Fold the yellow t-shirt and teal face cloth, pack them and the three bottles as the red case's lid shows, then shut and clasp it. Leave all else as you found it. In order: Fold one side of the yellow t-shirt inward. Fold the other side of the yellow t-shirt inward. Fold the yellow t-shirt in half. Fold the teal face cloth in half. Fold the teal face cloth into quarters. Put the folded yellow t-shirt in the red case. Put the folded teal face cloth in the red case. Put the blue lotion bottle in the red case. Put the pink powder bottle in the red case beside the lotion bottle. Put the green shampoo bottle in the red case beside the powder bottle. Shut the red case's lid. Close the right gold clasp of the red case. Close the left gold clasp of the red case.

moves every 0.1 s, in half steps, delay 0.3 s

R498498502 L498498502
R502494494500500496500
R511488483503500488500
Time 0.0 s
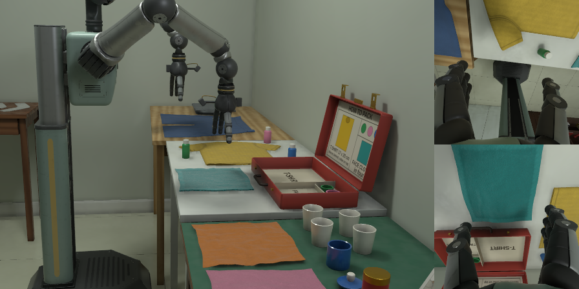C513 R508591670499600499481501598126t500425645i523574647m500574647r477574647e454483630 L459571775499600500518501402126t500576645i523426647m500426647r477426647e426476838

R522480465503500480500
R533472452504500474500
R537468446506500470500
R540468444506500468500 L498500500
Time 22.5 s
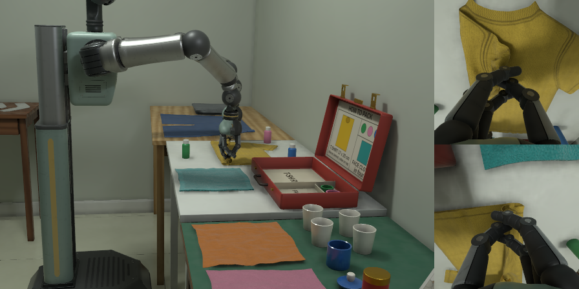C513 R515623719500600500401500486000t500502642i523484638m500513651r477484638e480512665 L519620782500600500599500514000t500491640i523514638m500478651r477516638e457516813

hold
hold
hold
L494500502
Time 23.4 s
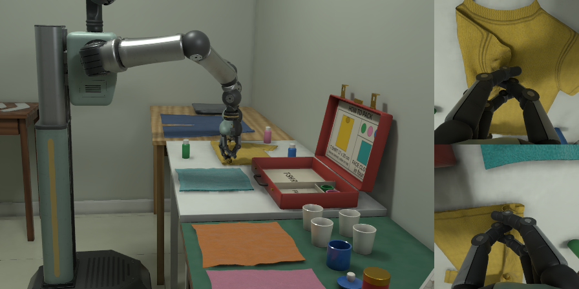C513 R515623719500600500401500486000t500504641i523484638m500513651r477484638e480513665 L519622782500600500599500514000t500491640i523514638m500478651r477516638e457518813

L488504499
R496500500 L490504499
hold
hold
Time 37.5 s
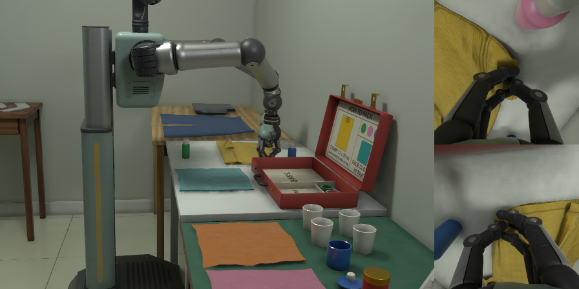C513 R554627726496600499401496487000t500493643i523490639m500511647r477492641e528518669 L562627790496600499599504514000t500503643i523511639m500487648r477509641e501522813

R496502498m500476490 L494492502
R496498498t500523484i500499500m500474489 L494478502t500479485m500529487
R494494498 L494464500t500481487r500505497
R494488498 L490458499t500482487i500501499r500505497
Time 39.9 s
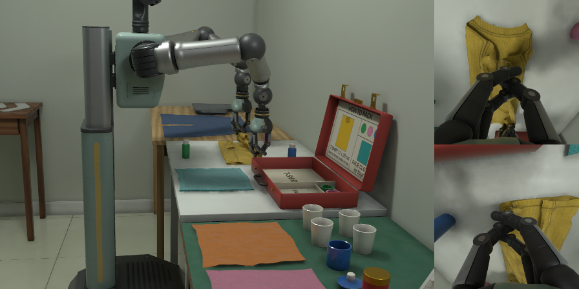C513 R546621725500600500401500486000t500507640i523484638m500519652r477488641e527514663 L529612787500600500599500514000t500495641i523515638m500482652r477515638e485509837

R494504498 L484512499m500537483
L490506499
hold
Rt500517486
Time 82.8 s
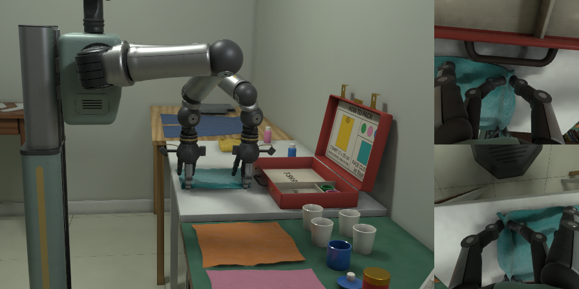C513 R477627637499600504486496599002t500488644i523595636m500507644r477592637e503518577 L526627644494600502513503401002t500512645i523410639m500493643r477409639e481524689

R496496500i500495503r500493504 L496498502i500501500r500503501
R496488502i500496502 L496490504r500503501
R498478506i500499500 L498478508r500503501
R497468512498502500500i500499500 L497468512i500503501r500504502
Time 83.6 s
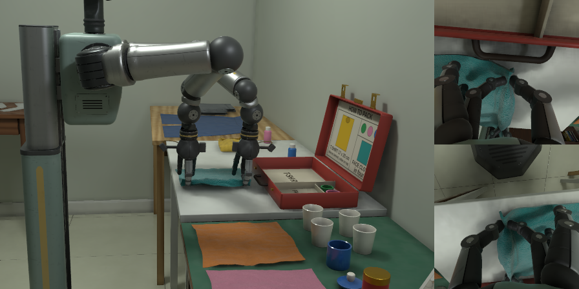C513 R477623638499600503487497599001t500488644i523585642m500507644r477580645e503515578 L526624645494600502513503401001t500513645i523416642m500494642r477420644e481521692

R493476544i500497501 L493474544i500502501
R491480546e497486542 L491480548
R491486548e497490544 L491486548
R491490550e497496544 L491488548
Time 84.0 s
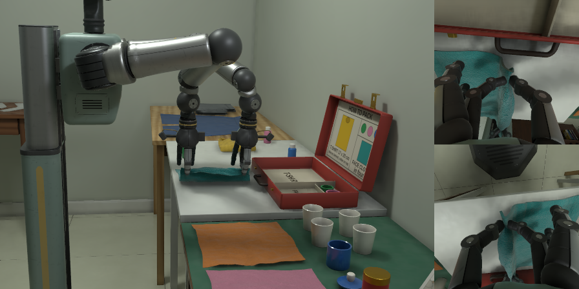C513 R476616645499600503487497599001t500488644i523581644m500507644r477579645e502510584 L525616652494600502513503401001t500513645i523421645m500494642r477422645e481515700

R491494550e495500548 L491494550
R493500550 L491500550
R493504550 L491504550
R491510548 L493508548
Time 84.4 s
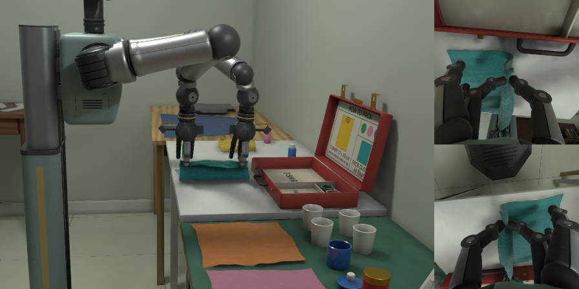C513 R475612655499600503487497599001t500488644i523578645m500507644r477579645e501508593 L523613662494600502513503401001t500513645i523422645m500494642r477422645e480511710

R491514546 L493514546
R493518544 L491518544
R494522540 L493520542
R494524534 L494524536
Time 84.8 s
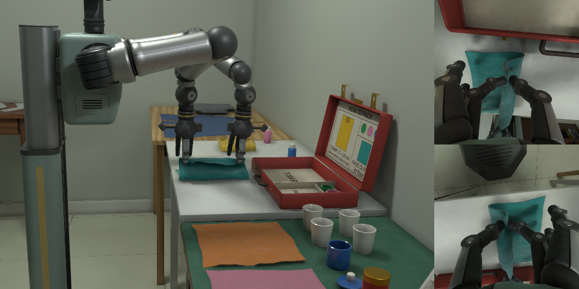C513 R473614667499600503487497599001t500488644i523578645m500507644r477579645e500510606 L521614674494600502513503401001t500513645i523422645m500494642r477422645e478511721

R497522524 L494524526
R497518516 L495518516
R498512508 L498510508
R498504502
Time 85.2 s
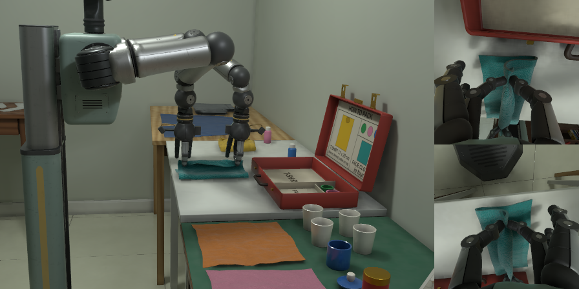C513 R472619676499600503487497599001t500488644i523578645m500507644r477579645e498514614 L520619682494600502513503401001t500513645i523422645m500494642r477422645e476513727

hold
hold
hold
hold
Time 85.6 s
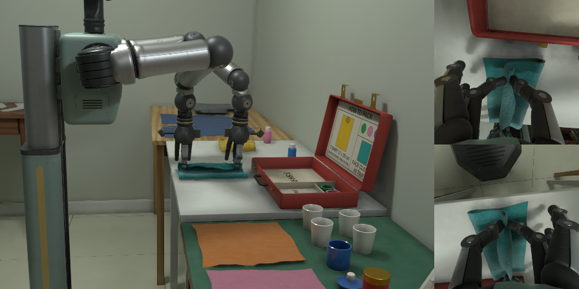C513 R472621678499600503487497599001t500488644i523578645m500507644r477579645e498516616 L520621684494600502513503401001t500513645i523422645m500494642r477422645e476514728

R498498496 L498498496
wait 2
R498500498
hold
R498500500 L498500500
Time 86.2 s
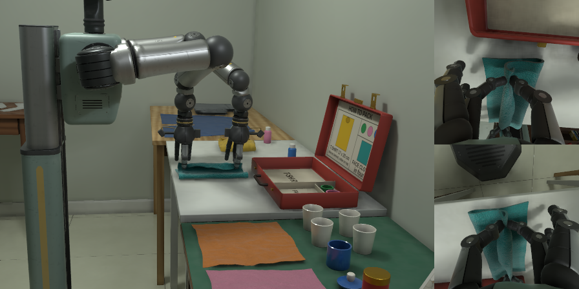C513 R472621677499600503487497599001t500488644i523578645m500507644r477579645e498516615 L520621684494600502513503401001t500513645i523422645m500494642r477422645e476514728

R498502502 L498502502
R498504506 L498504506
R498506508 L498506508
R498506508 L497506510
R496506508 L497506510
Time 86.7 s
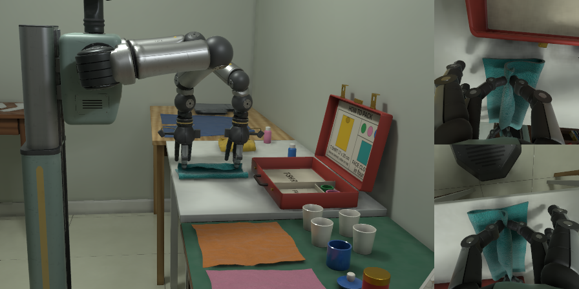C513 R472622678499600503487497599001t500488644i523578645m500507644r477579645e498516615 L520622684494600502513503401001t500513645i523422645m500494642r477422645e476514728

R496506506 L498506508
hold
R500500500 L498500500
hold
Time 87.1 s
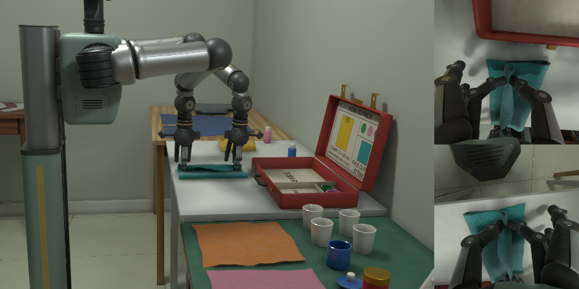C513 R471623680499600503487497599001t500488644i523578645m500507644r477579645e497517617 L520623686494600502513503401001t500513645i523422645m500494642r477422645e476515729

hold
Rt500517492
Rt500510495i500506497m500486493r500506497 Lt500489494i500494497m500511496r500494497
Rt500495500i500517491m500505500r500516490 Lt500504498i500485491m500493502r500486492
Rt500484501i500518489m500519502r500517489 Lt500515500i500481489m500480504r500477485
Rt500482501i500516490m500522502r500513491 Lt500517500i500483489m500477504
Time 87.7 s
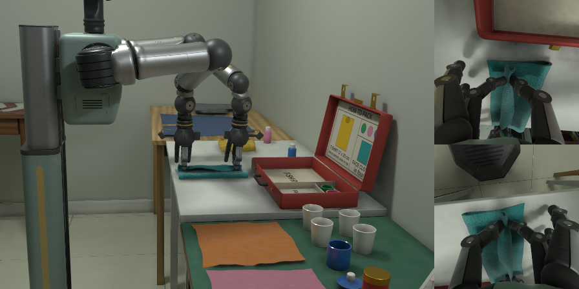C513 R471624680499600503487497599001t500488644i523578645m500507644r477579645e497518618 L520624687494600502513503401001t500513645i523422645m500494642r477422645e476516729

Rt500484501m500520502r500512491 Li500488491m500481503r500487490
Rt500492500i500506495m500509501 Lt500508500i500493494m500492501
Rt500498500m500502500 Lt500503500i500496496
hold
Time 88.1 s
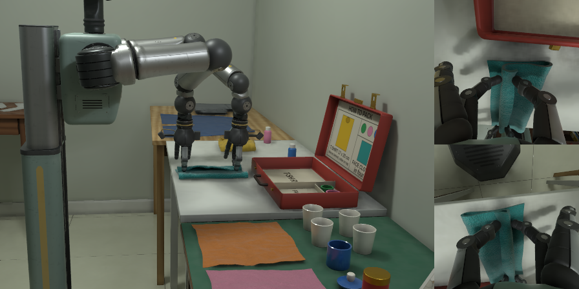C513 R471624680499600503487497599025t500478645i523594636m500520646r477595635e497518618 L520624687494600502513503401024t500522645i523404635m500480646r477403634e476515729

Ri500504496 Li500498498
Rm500499500
hold
Ri500502498
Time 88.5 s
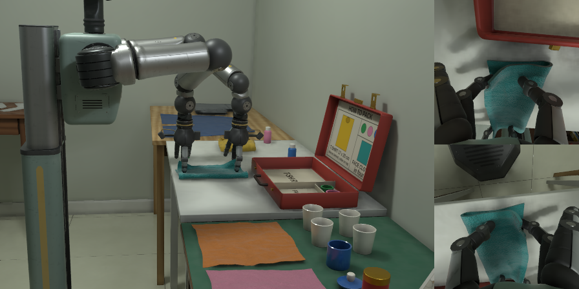C513 R471624680499600503487497599041t500470645i523598633m500529647r477603629e497518618 L520624687494600502513503401040t500530645i523399630m500472647r477398629e476515729

hold
Ri500502498
hold
Ri500504497
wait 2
Ri500504496
Ri500504496
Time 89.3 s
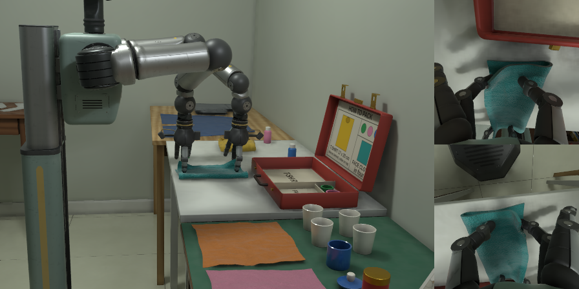C513 R471624680499600503487497599040t500470645i523595635m500528647r477603629e497518618 L520624687494600502513503401040t500530645i523397629m500472647r477398629e476515729

hold
hold
R496498508e495494510 L495494514
R495494520 L494488532
R494486530 L494466540
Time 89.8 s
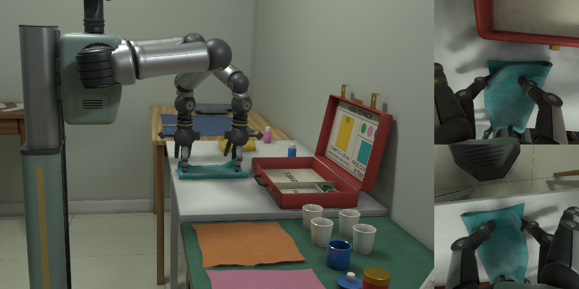C513 R471624680499600503487497599040t500470645i523599633m500528647r477603629e497518618 L520624687494600502513503401040t500530645i523397629m500472647r477398629e476515729

R494476532 L491446542
R495466522500498500500 L491438546
R495462510500496500500 L491442550
R498464502500490500500 L493448556
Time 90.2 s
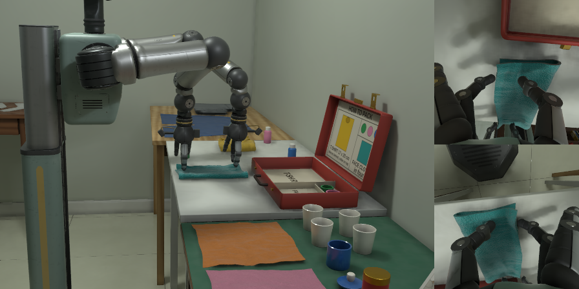C513 R471621686499600503487497599040t500470645i523599633m500528647r477603629e495516622 L519617695494600502513503401040t500530645i523397629m500472647r477398629e472511736

R498470498498486498500 L492454562
R498474494498484498500 L492462566
R499476490498484500500 L492466570
R501480484498484500500 L490474571
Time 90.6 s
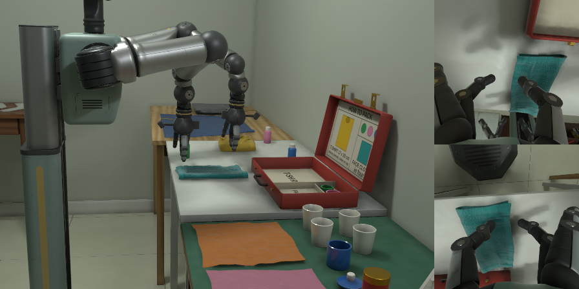C513 R470615687499600502482498598040t500470645i523599633m500528647r477603629e494512623 L517607705494600502513503401040t500530645i523397629m500472647r477398629e467505743

R499486478498486500500 L492482570
R499492478498488500500 L492490560e479492523
R499496482498490500500 L495494542
L497496520
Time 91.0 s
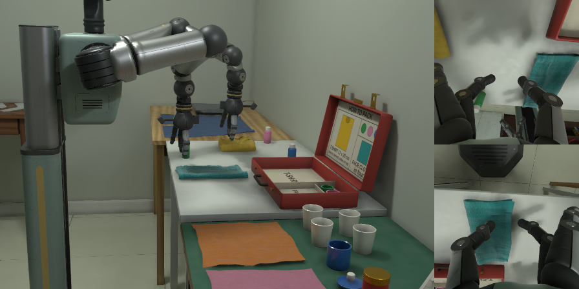C513 R470610684500600500469499595040t500470645i523599633m500528647r477603629e494508621 L515601723494600502513503401040t500530645i523397629m500472647r477398629e458501754

hold
R500498498
hold
R498498498i500502498
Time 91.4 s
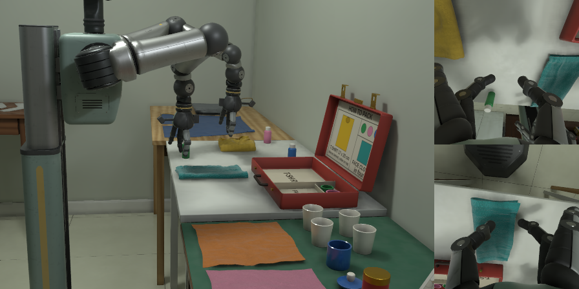C513 R471610682500600500465500594040t500470645i523599633m500528647r477603629e494507620 L515600729494600502513503401040t500530645i523397629m500472647r477398629e456500756

Rt500493502i500499501m500507502r500496503
Rt500478505i500490507m500521504r500487510
Rt500463502i500486509m500532502r500478514
Rt500463499i500480511m500539498r500481511
Rt500469495i500484508r500489505
Ri500489505
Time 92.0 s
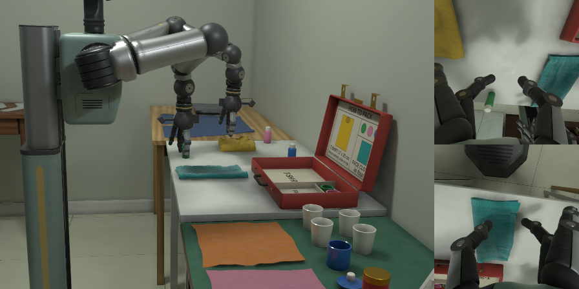C513 R471609682500600499465500594062t500460649i523593637m500540650r477593637e494507620 L515600729494600502513503401040t500530645i523397629m500472647r477398629e456500756

Rm500506498r500502498
Rr500504497
Rt500500499i500497500m500499499r500499498
R498500496500496498500t500504500i500494500m500495500r500496498
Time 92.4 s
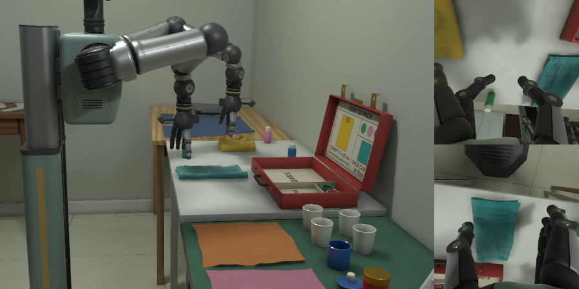C513 R471609682500600499465500594126t500426646i523575646m500573647r477573649e494507620 L515600729494600502513503401040t500530645i523397629m500472647r477398629e456500756

R498500496500490498500t500508500i500492500m500492500r500492498
R498500494500484500500t500510500i500490500m500490500r500491498
R498502494500480500500t500510500i500490500m500490500r500492499
R499502492500476500500t500509500i500489500m500489500r500491500e500492496
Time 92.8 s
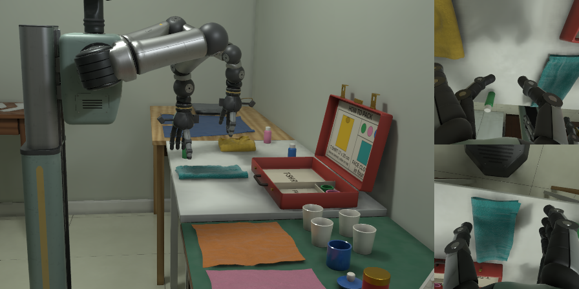C513 R471610682500600499462501592122t500429645i523569647m500568647r477568648e494506620 L515600729494600502513503401040t500530645i523397629m500472647r477398629e456500756

R499502492500474500500t500507500i500489500m500489500r500491500e498490498
R499502492500474500500t500506500i500489500m500488500r500489500e498494500
R499504492500474500500t500506500i500489500m500489500r500490500e500496498
R499504492502474500500t500507500i500489500m500489500r500489500
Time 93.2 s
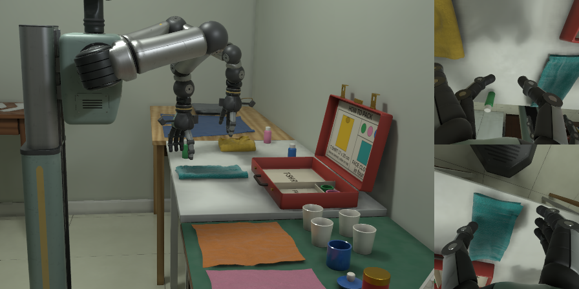C513 R471610681500600499449501586101t500438646i523558647m500557647r477559647e494505620 L515600729494600502513503401040t500530645i523397629m500472647r477398629e456500756

R499502492502474500500t500508499i500489500m500488500r500489500
R499502492500474500500t500509499i500489500m500488500r500489500
R499504492500474500500t500509500i500488500m500488500r500489500
R498504494500474500500t500510500i500488500m500489500r500489500
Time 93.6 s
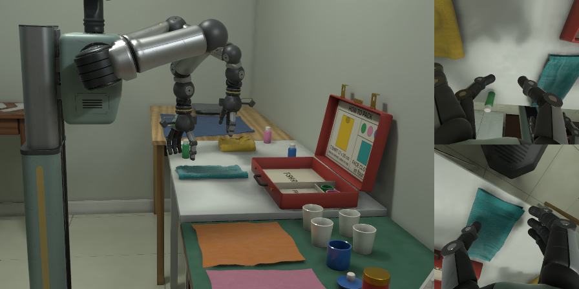C513 R471611680500600500432500574082t500445646i523545647m500544647r477546647e494504619 L515600729494600502513503401040t500530645i523397629m500472647r477398629e456500756

R498502494500474500500t500510500i500495500m500495500r500489500
R499502492500474500500t500510500i500495500m500495500r500495500
R499502492500474500500t500510500r500496500
R499504492500474500500t500511500
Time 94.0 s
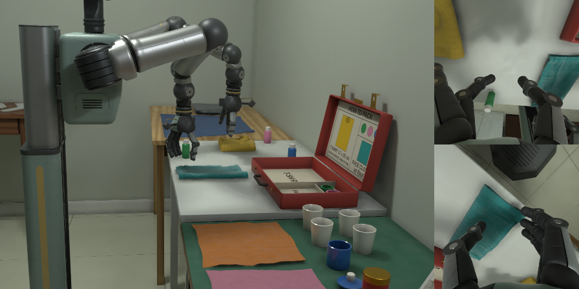C513 R471612679500600499418500557057t500456645i523531647m500530647r477532647e494503619 L515600729494600502513503401040t500530645i523397629m500472647r477398629e456500756

R499504492500472500500t500502499i500497499m500498499r500497499
R499502492500472500500t500508498i500494499m500495499r500494499e496490500
R499502492500474498500t500502500i500499500m500501500r500499500
R499502492502474500500t500502500i500499500m500500501r500499500
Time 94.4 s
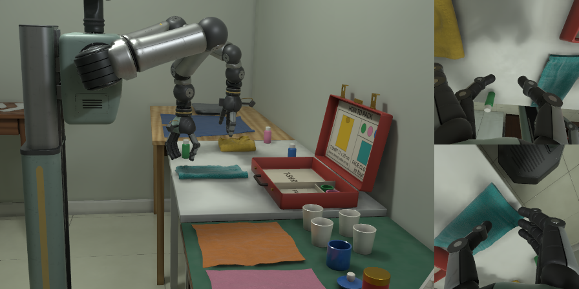C513 R471613677500600499409500542045t500465645i523529647m500528647r477529647e494503618 L515600729494600502513503401040t500530645i523397629m500472647r477398629e456500756

R499504492500474500500t500508498i500498499m500498499r500498499
R500504492500474500500t500502500i500502500m500501500r500502500
R499502492500474500500r500502500
R499502492500474500500t500499501
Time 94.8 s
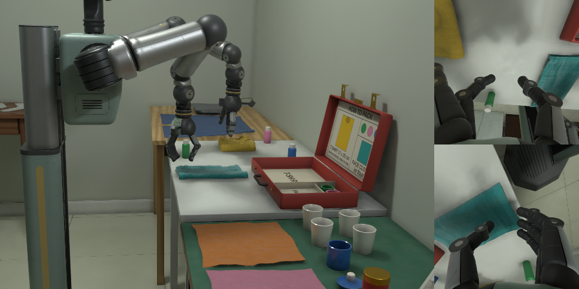C513 R471614676500600499402500520040t500469645i523526646m500526647r477526646e493501618 L515600729494600502513503401040t500530645i523397629m500472647r477398629e456500756

R499502492500474500500
R499502492500476500500
R498502494502480500500
R498502496502484500500
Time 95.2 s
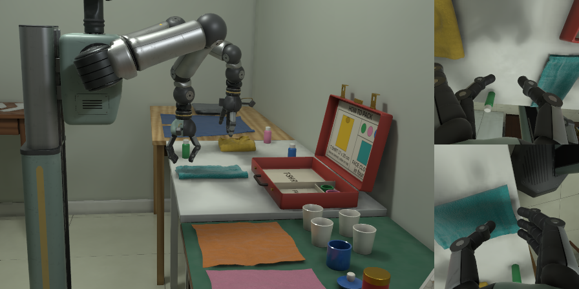C513 R471615675500600499400500502039t500471645i523527646m500527646r477527646e493500618 L515600729494600502513503401040t500530645i523397629m500472647r477398629e456500756

R498502496500488500500
R498500496
R498498498500498498500
hold
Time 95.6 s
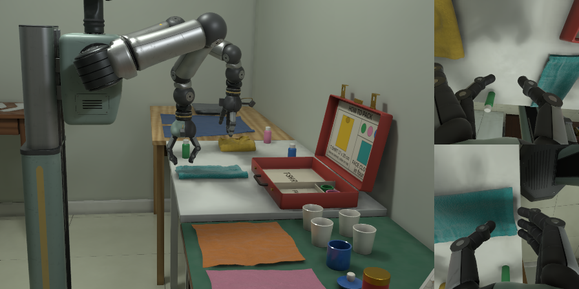C513 R471616674500600499401499487039t500471645i523528646m500527646r477528646e493499618 L515600729494600502513503401040t500530645i523397629m500472647r477398629e456500756

hold
R498504498
R500512500
R500520502500500498500e499510512
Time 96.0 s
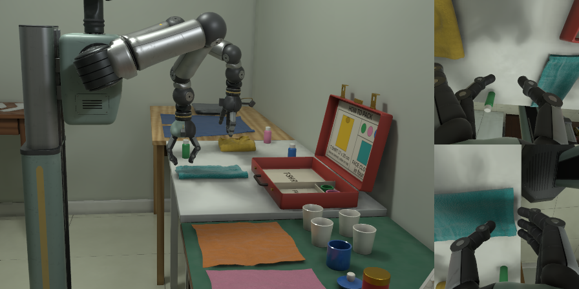C513 R471616674500600499401500486039t500471645i523528646m500527646r477528646e492499618 L515600729494600502513503401040t500530645i523397629m500472647r477398629e456500756

R498524502e497512518
R498526502502502496500
R500526502502502496500
R500522500
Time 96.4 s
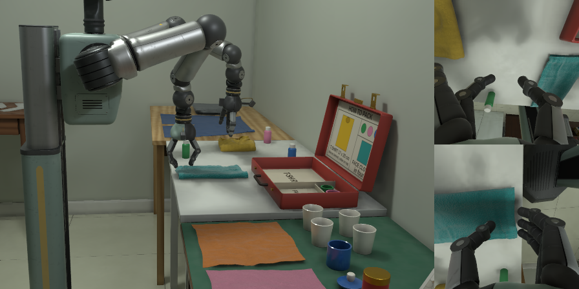C513 R471619674501600499401501486039t500471645i523528646m500527646r477528646e492501620 L515600729494600502513503401040t500530645i523397629m500472647r477398629e456500756

R500514502500500498500 L498498498
R498506500
hold
hold
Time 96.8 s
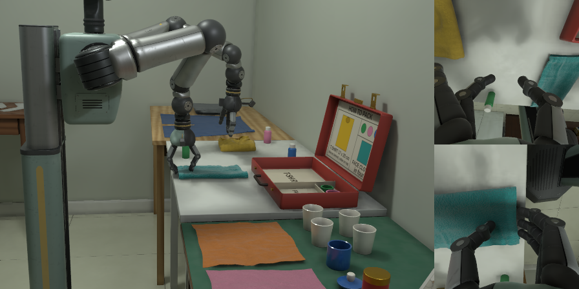C513 R471625675503600500401503487039t500471645i523528646m500527646r477528646e492505623 L515600729494600502513503401040t500530645i523397629m500472647r477398629e456500756

hold
R500500498 L498498498
R500502498
R498504498
R498504498
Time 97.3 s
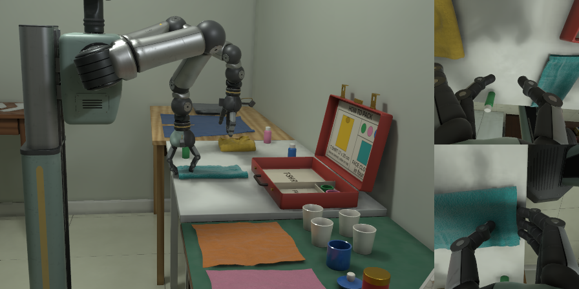C513 R471625675503600500401503487039t500471645i523528646m500527646r477528646e492505623 L515600729494600502513503401040t500530645i523397629m500472647r477398629e456500756

R498504498
hold
R498504498
hold
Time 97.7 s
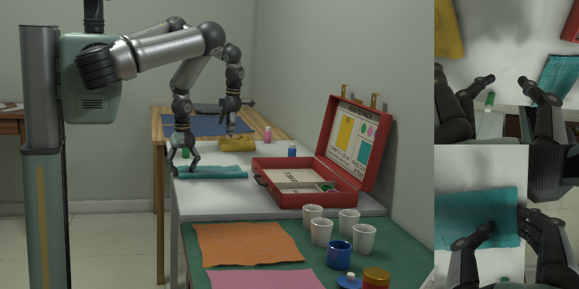C513 R471626675503600500401503487039t500471645i523528646m500527646r477528646e492506623 L515600729494600502513503401040t500530645i523397629m500472647r477398629e456500756

hold
hold
R500502498t500501500i500499500m500499500r500499500
Rt500505500i500495500m500495500r500496500
R502502498
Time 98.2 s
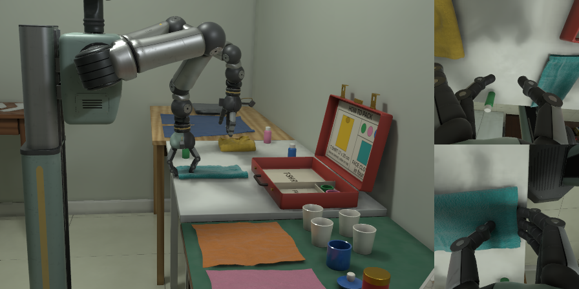C513 R471627675504600500401504487039t500471645i523528646m500527646r477528646e492506623 L515600729494600502513503401040t500530645i523397629m500472647r477398629e456500756

R504502498i500495500m500495500r500496500
R502502498t500504500i500495500m500495500r500496500
R502504498t500504500i500495500m500495500r500496500
R504504498t500504500i500495500m500495500r500496500
R502502498t500504500i500495500m500495500r500496500
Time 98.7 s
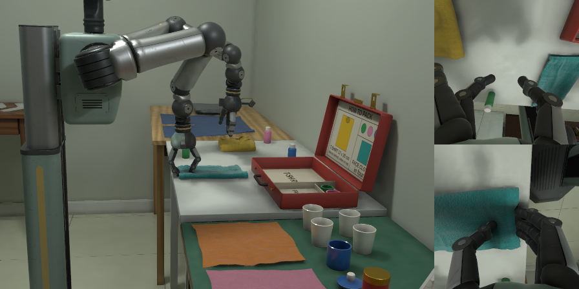C513 R472627675504600500401504487030t500474645i523522646m500522646r477523646e492506623 L515600729494600502513503401040t500530645i523397629m500472647r477398629e456500756

R502502498t500504500i500495500m500495500r500496500
R502502498i500495500m500495500r500496500
R502504498t500504500i500495500m500495500r500496500
R502504498t500503501i500495500m500495500r500496501
